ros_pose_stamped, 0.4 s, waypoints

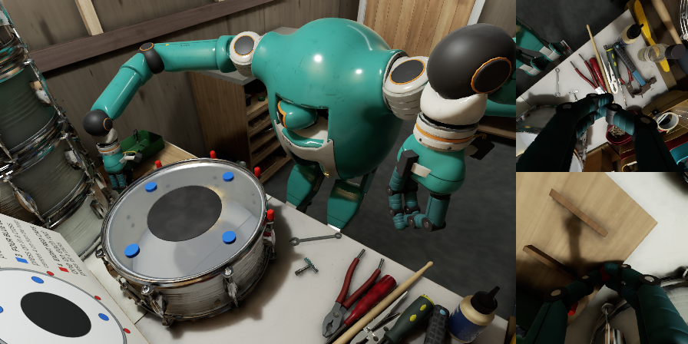R 508 -409 782, 0 0 -100, 75 66 0, 3, tips 0 -9 145, 12 11 146, -12 11 146. L 370 349 1029, 1 1 -100, 61 80 1, 0, tips 0 -1 139, 12 7 141, -12 0 145. Base. Camera 718 385 1378, -55 -54 -64, -65 75 -7
right_pose: {position: {x: 0.5082, y: -0.4095, z: 0.7824}, orientation: {x: -0.412, y: -0.911, z: -0.002, w: 0.001}}
right_gripper: {position: 0.0028}
right_thumb: {thumb_x: 0.0000, thumb_y: -0.0089, thumb_z: 0.1451}
right_index: {index_x: 0.0115, index_y: 0.0112, index_z: 0.1463}
right_middle: {middle_x: -0.0115, middle_y: 0.0110, middle_z: 0.1461}
left_pose: {position: {x: 0.3702, y: 0.3491, z: 1.0285}, orientation: {x: 0.319, y: 0.948, z: 0.005, w: 0.004}}
left_gripper: {position: 0.0000}
left_thumb: {thumb_x: 0.0000, thumb_y: -0.0007, thumb_z: 0.1393}
left_index: {index_x: 0.0115, index_y: 0.0073, index_z: 0.1407}
left_middle: {middle_x: -0.0115, middle_y: 0.0005, middle_z: 0.1454}
base: {forward: 0.0000, left: 0.0000, turn_left: 0.000}

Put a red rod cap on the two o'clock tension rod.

right_pose: {position: {x: 0.5082, y: -0.4095, z: 0.7904}, orientation: {x: -0.412, y: -0.911, z: -0.002, w: 0.001}}
right_gripper: {position: 0.0000}
right_thumb: {thumb_x: 0.0000, thumb_y: 0.0010, thumb_z: 0.1405}
right_index: {index_x: 0.0115, index_y: 0.0030, index_z: 0.1429}
right_middle: {middle_x: -0.0115, middle_y: 0.0027, middle_z: 0.1428}
left_thumb: {thumb_x: 0.0000, thumb_y: 0.0069, thumb_z: 0.1423}
left_index: {index_x: 0.0115, index_y: -0.0058, index_z: 0.1473}
left_middle: {middle_x: -0.0115, middle_y: -0.0068, middle_z: 0.1483}
base: {forward: -0.0001, left: -0.0001, turn_left: 0.000}
